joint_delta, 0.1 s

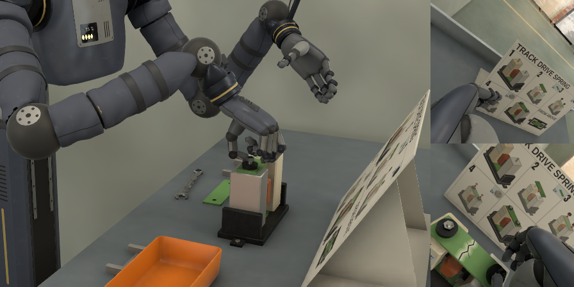R joints 51 31 -49 104 39 -82 33, 577 -105 143, 0 0 -100, 94 33 -1, 11, tips 21 27 108, 18 64 108, 6 43 74, -10 40 66, -21 39 60. L joints 27 14 -2 118 40 -87 88, 576 126 265, 27 -91 -33, -81 -40 44, 96, tips 15 12 123, 21 -106 124, 4 -106 125, -13 -107 122, -28 -104 102. Torso joints 721. Base. Camera 1103 -1195 585, -46 83 -32, 87 50 3

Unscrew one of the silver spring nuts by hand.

R495510505508501501498496t497504499i500500501m500500500l500500500 L500501501498502501499500 B500500500
